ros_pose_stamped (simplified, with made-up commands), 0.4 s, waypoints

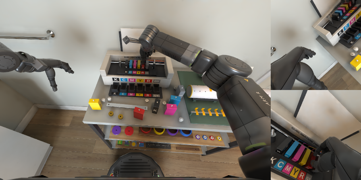R 644 -45 152, 1 1 -100, 100 -6 1, 5, tips 14 33 124, 15 61 126, 6 44 74, -10 40 66, -21 39 59. L 438 342 193, 0 0 -100, -97 25 0, 96, tips 15 12 123, 21 -106 124, 4 -106 125, -13 -107 122, -28 -104 102. Base. Head 0 50. Camera 80 2 563, 62 0 -78, 0 -100 0
right_pose: {position: {x: 0.6438, y: -0.0448, z: 0.1519}, orientation: {x: -0.728, y: -0.685, z: -0.008, w: 0.002}}
right_gripper: {position: 0.0048}
right_thumb: {thumb_x: 0.0136, thumb_y: 0.0326, thumb_z: 0.1245}
right_index: {index_x: 0.0153, index_y: 0.0613, index_z: 0.1256}
right_middle: {middle_x: 0.0063, middle_y: 0.0436, middle_z: 0.0744}
right_ring: {ring_x: -0.0099, ring_y: 0.0400, ring_z: 0.0659}
right_little: {little_x: -0.0213, little_y: 0.0390, little_z: 0.0595}
left_pose: {position: {x: 0.4383, y: 0.3419, z: 0.1926}, orientation: {x: -0.613, y: 0.790, z: -0.002, w: 0.001}}
left_gripper: {position: 0.0960}
left_thumb: {thumb_x: 0.0151, thumb_y: 0.0120, thumb_z: 0.1231}
left_index: {index_x: 0.0211, index_y: -0.1057, index_z: 0.1242}
left_middle: {middle_x: 0.0040, middle_y: -0.1062, middle_z: 0.1253}
left_ring: {ring_x: -0.0125, ring_y: -0.1069, ring_z: 0.1215}
left_little: {little_x: -0.0281, little_y: -0.1044, little_z: 0.1022}
base: {forward: 0.0000, left: 0.0000, turn_left: 0.000}
head: {pan: 0.001, tilt: 0.873}

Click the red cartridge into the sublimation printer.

right_pose: {position: {x: 0.6438, y: -0.0449, z: 0.1515}, orientation: {x: -0.728, y: -0.685, z: -0.007, w: 0.000}}
right_gripper: {position: 0.0051}
right_thumb: {thumb_x: 0.0156, thumb_y: 0.0330, thumb_z: 0.1244}
right_index: {index_x: 0.0145, index_y: 0.0630, index_z: 0.1258}
right_middle: {middle_x: 0.0062, middle_y: 0.0436, middle_z: 0.0747}
right_little: {little_x: -0.0211, little_y: 0.0390, little_z: 0.0596}
left_pose: {position: {x: 0.4385, y: 0.3418, z: 0.1924}, orientation: {x: -0.613, y: 0.790, z: -0.002, w: 0.001}}
base: {forward: -0.0003, left: 0.0000, turn_left: 0.000}
